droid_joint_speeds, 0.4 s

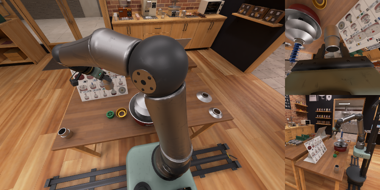R joints -37 16 12 93 -36 76 -78, 463 278 345, 39 -36 -85, 68 73 0, 46. Torso joints 444. Base. Camera 8 138 710, 63 -10 -77, -16 -99 0

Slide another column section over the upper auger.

[0.18, -0.40, -0.12, 0.18, 0.13, 0.24, -0.02, 0.67, 0.000, 0.000, 0.000, 0.000]
